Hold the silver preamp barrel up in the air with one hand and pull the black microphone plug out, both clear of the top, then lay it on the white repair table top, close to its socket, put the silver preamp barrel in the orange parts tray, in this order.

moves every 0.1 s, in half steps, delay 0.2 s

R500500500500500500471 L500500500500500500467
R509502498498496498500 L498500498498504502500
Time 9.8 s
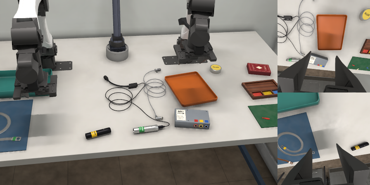C538 R427678471500600503599500515075 L553665508500600501599500515075

R521504497497488495500 L495502493495512505500
R544506494495474493500 L492504488490524510500
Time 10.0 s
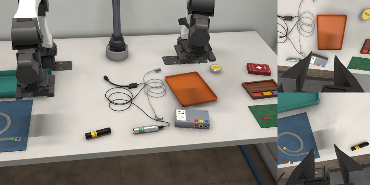C538 R427678471500600503599499516046 L553665508500600501599500514047

R574510492492460488500 L486504480484538515500
R597514489489446483500 L481502475477550520500
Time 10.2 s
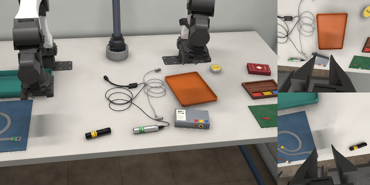C538 R431678470502600501597497523046 L552666507497600498600503507042

R608516485488440481500 L478502470473556521500
R613516482488436481500 L477502472469560520500
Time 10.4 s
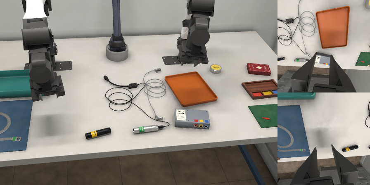C538 R440679469508600498591494540046 L550666505489599492599510491042

R617516481486434480500 L476502470466562517500
R619514481484434480500 L475502472462560514500
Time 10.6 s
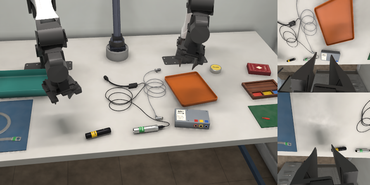C538 R451681467515599497580490559046 L548666502480597486594515470042

R620514484484434480500 L476504470460560514500
R620514484484434480500 L479504473461556510500
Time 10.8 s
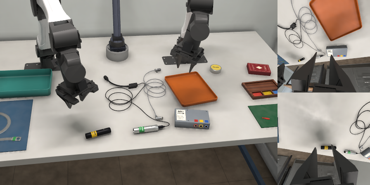C538 R462682465522597496564489576046 L546667499472594479585514449042

R618518485484434480500 L479504473461552508500
R616518487482434478500 L486502479468540505500
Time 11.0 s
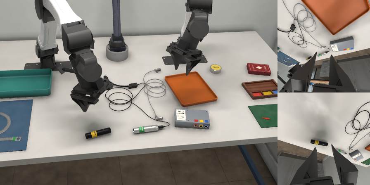C538 R474683463530595496545490589046 L543667496463589473573509432042

R615518489480434477500 L487500487477530503500
R611520490482438480500 L493500492487516503500
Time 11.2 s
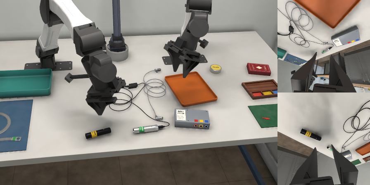C538 R485685462537593498523493597046 L542668494457585469562502421042

R609524489484444482500 L499500496493506503500
R594530492487454485500
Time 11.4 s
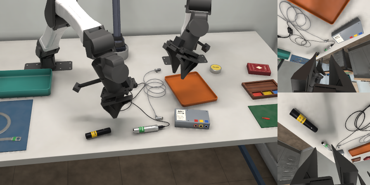C538 R495686461544590501502499600046 L541668493455583467557499418042

R575534496490468488500
R549532499495482493500
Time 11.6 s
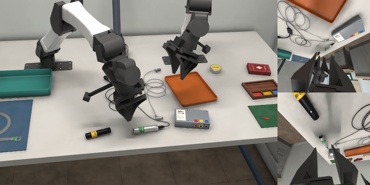C538 R505689460548587504485504599046 L541668493454582467556498417042

R531526499
R517516498500496500500
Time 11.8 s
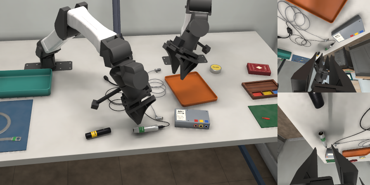C538 R511693460550586506478506597046 L541668493454583467556498417042

R508508500
hold
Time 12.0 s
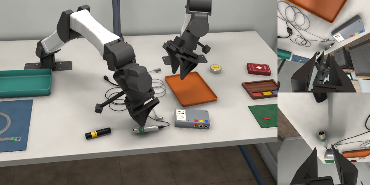C538 R511694460550586506477506597046 L541668493454583467556498417042

hold
R504506501500500500494
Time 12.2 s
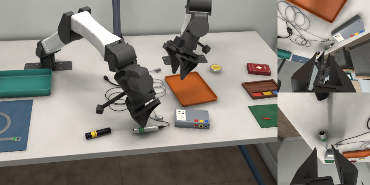C538 R512694459550586506477506597046 L541668493454583467556498417042

R510510502
R516514503
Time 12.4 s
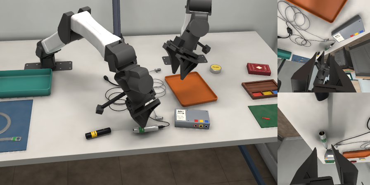C538 R512694459550586506477506597040 L541668493454583467556498417042

R523526505500500502500
R529536507499500504496
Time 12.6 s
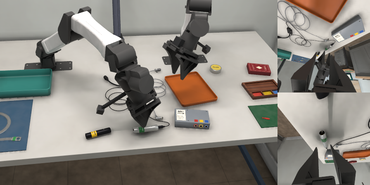C538 R513695460550586506477507597040 L541668493454583467556498417042

R531540507
R528536504
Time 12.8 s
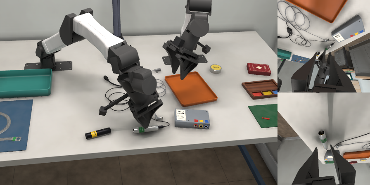C538 R516698460549587506477507597036 L541668493454583467556498417042

R520528500
R513520499500500500464
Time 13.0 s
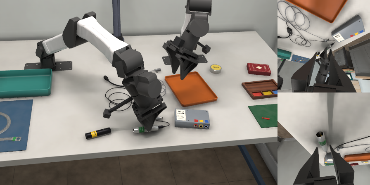C538 R518701461549587506477506597036 L541668493454583467556498417042

hold
R504506499
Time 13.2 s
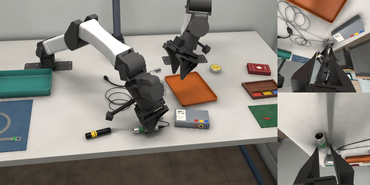C538 R519703461549587506477506597020 L541668493454583467556498417042

hold
hold
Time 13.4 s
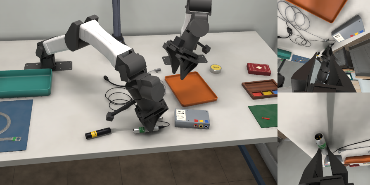C538 R519703461549587506477506597019 L541668493454583467556498417042

hold
R504498499498500498500 L497498497494508501490
R504486499497500495500 L493498492485516501500
R503466503497502493500 L491500486475526501500
R501446504503508488500 L484500480465536500500
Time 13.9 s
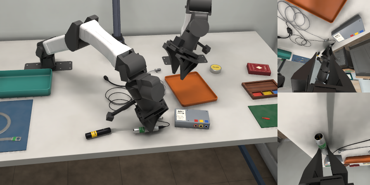C538 R519703460549587506477506597019 L541668492453582467553497416032

R498430510516516483500 L479500475455544500500
R491428514529526482500 L475502472449548499500
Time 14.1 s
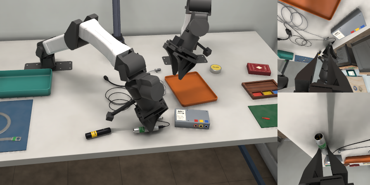C538 R519701461550586505479506598019 L540668491449578464545489411032

R484436519543532483500 L471502473447548498500
R479446522552536485500 L474502472445548498500
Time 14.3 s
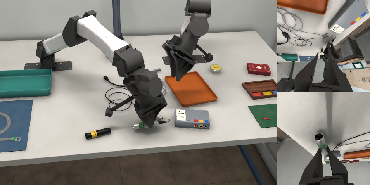C538 R518696462555583509485500599019 L537668488443572461531474408032

R476450525558538486500 L473500474444546496500
R475452527562538487500 L475500476442546495500
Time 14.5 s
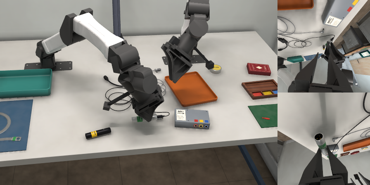C538 R516691465560579515496484599019 L535669485437565458516458411032

R475454527564536490500 L477500476440542495500
R477456528565532494500 L477502474442540495500
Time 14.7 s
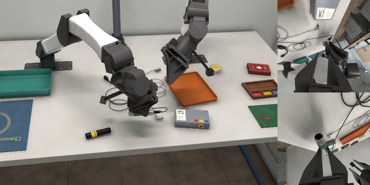C538 R514688467565573522508464593019 L532669483431558456502441419032

R478456526561530495500 L473506474450534495500
R481462520554526496500 L467510474462526496500
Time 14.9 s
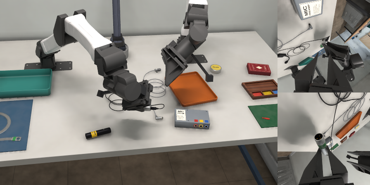C538 R511685470570565529518444581019 L530669480426550455490426433032

R484472515544520497500 L464518476476516497500
R492478510530512496500 L462522479488508499500
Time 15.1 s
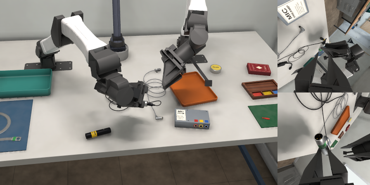C538 R509681472573558535525430567019 L527669477422544456482417448032

R496486507517506498500 L467520484
L478514489
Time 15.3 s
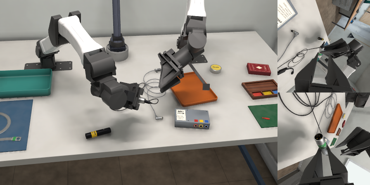C538 R507679474576553538528422555019 L523671475420542457479413455032

L489510495
hold
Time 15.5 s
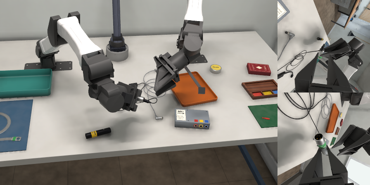C538 R507679474576552539529419551019 L520672474420541457479413456032

hold
hold
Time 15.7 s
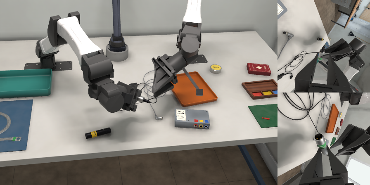C538 R507679474576552539529419551019 L520673473420541457479413455032

L494500501500500500491
L487498503
L479500502
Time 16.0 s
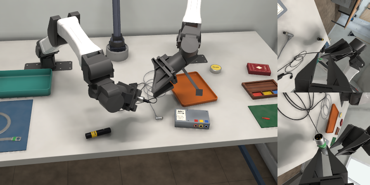C538 R507679474576552539529419551019 L519673473420541457479413456032

L476504499
L475512492
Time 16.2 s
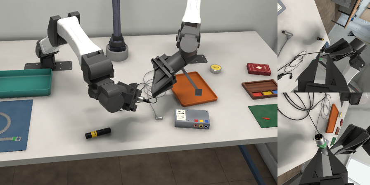C538 R507679474576552539529419551019 L518673474420541457479413455023

L479520485
L486524480
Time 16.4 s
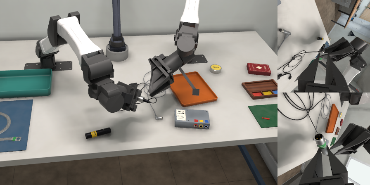C538 R507679474576552539529419551019 L515673473420541457479413456023

L488520479
L494514480
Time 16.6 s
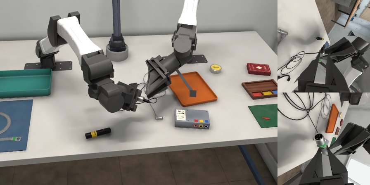C538 R507679474576552539529419551019 L514675472420541457479413455023

L498510483500500502500
L496506489
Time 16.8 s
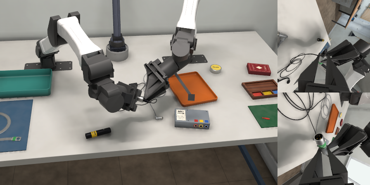C538 R507679474576552539529419551019 L513677470420541457479413455023

hold
hold
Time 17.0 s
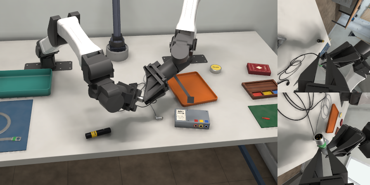C538 R507679474576552539529419551019 L513678469419541457480413455023

hold
L502498498
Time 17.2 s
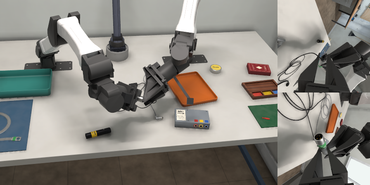C538 R507679474576552539529419551019 L512678469419541457480413455023

L505498497500500500477
hold
L502498500
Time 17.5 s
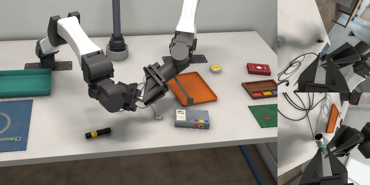C538 R507679474576552539529419551019 L513678468419541457480413455010

hold
hold
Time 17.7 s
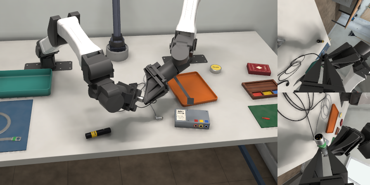C538 R507679474576552539529419551019 L513678468419541457480413455008

hold
R500490500 L502500498
R495490503504502499500 L512498492498494498500
R492492508506502501500 L521498486497490495500
R487492511509502504500 L531500480497486493500
R482492515513502507500 L541500474495482493500
